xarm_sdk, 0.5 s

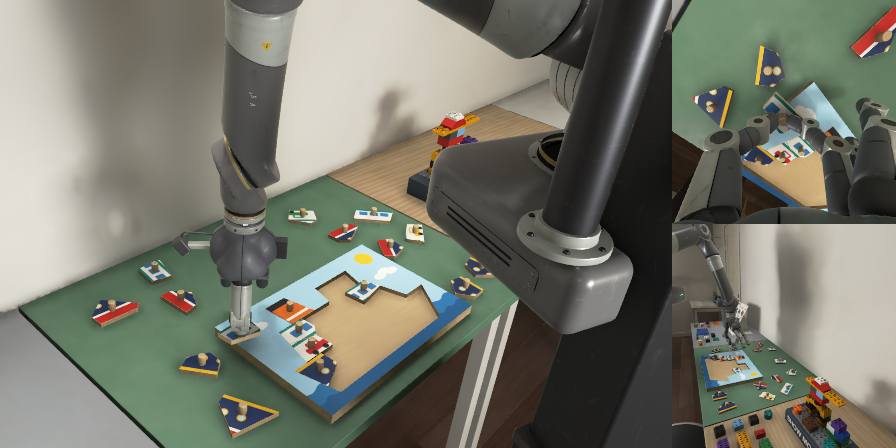R 353 329 84, 1 1 -100, 92 -39 0, 7, tips 0 -18 175, 30 101 174, 0 12 177, -30 101 173. Base. Camera -437 630 782, 74 -43 -52, -45 -89 9
arm.set_servo_cartesian([353.4, 329.2, 84.0, 179.8, -0.6, 66.9])
arm.set_gripper_position(40)
arm.move_thumb(0.0, -18.4, 175.1)
arm.move_index(30.3, 101.2, 173.6)
arm.move_middle(0.0, 12.0, 177.3)
arm.move_ring(-30.3, 100.6, 172.6)
base.move(0.0, 0.0, 0.0)

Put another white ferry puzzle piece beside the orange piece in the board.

arm.set_servo_cartesian([370.4, 199.4, 82.5, 180.0, -0.1, 64.7])
arm.set_gripper_position(0)
arm.move_thumb(0.0, -9.6, 171.8)
arm.move_index(30.3, 94.7, 176.0)
arm.move_middle(0.0, -0.5, 171.6)
arm.move_ring(-30.3, 95.1, 176.2)
base.move(-0.1, 0.0, 0.0)
